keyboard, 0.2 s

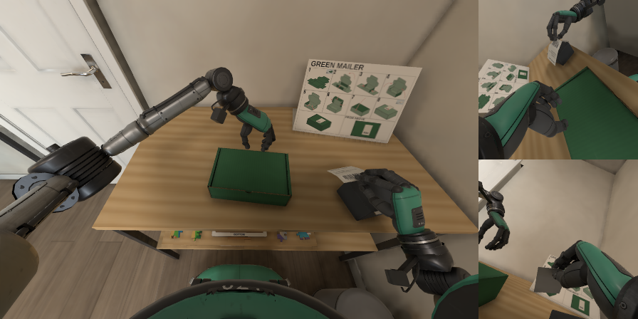R 317 356 221, -30 37 88, 3 -92 40, 0, tips 15 43 123, 21 53 125, 4 57 124, -12 57 121, -27 52 109. L 52 367 354, 0 100 0, -99 0 12, 34, tips 15 -22 125, 21 -71 125, 4 -72 125, -12 -73 121, -27 -75 109. Base. Head 1 45. Camera 518, 0 78 63, 100 0 0

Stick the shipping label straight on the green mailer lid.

R> a40 f1 w20 e2
